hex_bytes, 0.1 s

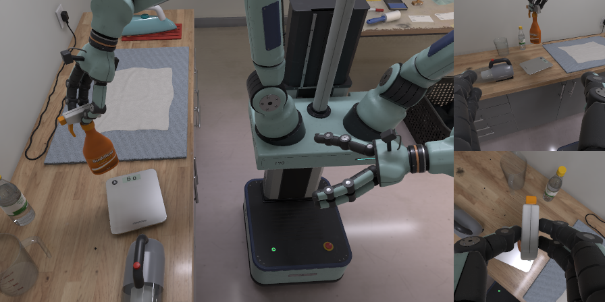R -358 595 671, -42 86 -30, -62 -3 78, 18, tips 0 -21 176, 15 20 178, -15 20 178. L 216 634 526, -93 33 16, 17 -1 99, 152, tips 0 92 177, 15 -91 178, -15 -91 178. Camera 972, 0 74 67, 100 0 0

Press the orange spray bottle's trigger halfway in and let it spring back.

7D57917AF86E7EA73FFA480080080080080080080080080087C8229037EE7DA808000800800800800800800800800800
